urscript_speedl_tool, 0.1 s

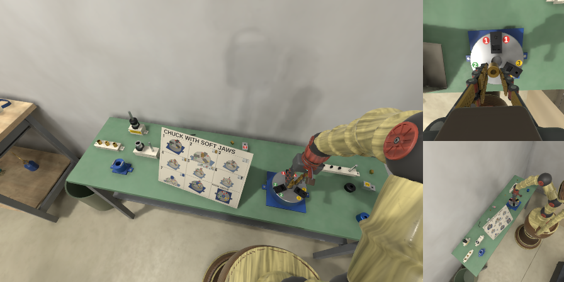R 356 780 351, -2 100 0, 98 2 -20, 29. Base. Camera 922, 0 81 59, 100 0 0

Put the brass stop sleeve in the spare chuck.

speedl(in_tool([0.000, 0.008, 0.009, 0.00, 0.00, 0.00]), a=5)
rq_move(221)
set_base([0.000, 0.000, 0.00])
